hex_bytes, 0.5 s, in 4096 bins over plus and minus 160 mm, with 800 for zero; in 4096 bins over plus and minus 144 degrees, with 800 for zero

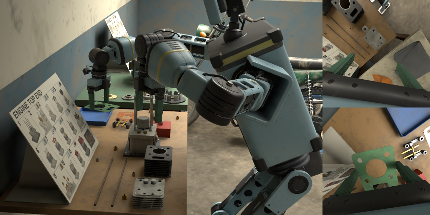R -252 604 1807, -1 100 0, 45 0 89, 99. L -25 445 1264, 0 100 0, 51 0 -86, 110. Base. Camera 760, 1 32 95, 100 -3 0

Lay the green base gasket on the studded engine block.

3C28272EF8028049BE46A800800800800800800000800800800
